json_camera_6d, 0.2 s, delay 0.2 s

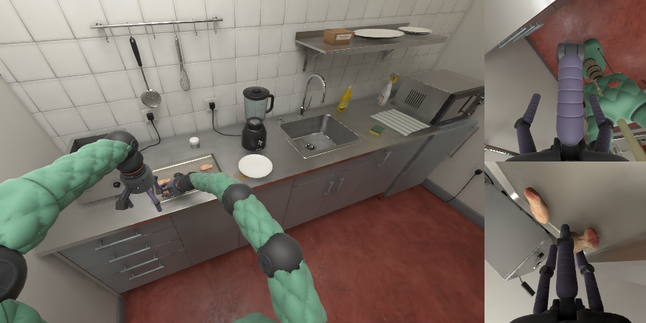R -397 148 1018, -76 27 59, 57 72 40, 37. L -315 137 682, 0 74 68, 93 -25 27, 102. Camera 830, 0 -73 -68
{"right": {"position": [-0.397, 0.148, 1.018], "rotation": [0.318, -0.641, 0.699, 0.568, 0.719, 0.401], "gripper": 0.037}, "left": {"position": [-0.315, 0.137, 0.682], "rotation": [-0.363, -0.632, 0.685, 0.932, -0.245, 0.268], "gripper": 0.102}}

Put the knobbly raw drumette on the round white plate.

{"right": {"position": [-0.396, 0.140, 1.011], "rotation": [0.318, -0.641, 0.699, 0.568, 0.719, 0.401], "gripper": 0.033}, "left": {"position": [-0.315, 0.137, 0.682], "rotation": [-0.363, -0.632, 0.684, 0.932, -0.245, 0.268], "gripper": 0.102}}
